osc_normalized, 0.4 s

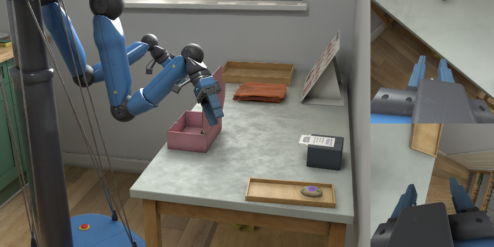R 219 -584 968, -12 -62 -77, -34 -70 62, 65. L 593 47 885, 54 -26 -80, -44 -90 0, 26. Base. Camera -790 -1663 1530, 59 72 -37, 77 -64 -3

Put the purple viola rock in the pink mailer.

[0.246, -0.655, -0.178, 0.015, -0.349, -0.013, -0.39, 0.000, 0.000, 0.000, 0.000, 0.000, 0.000, 0.45, 0.000, 0.000, 0.000]
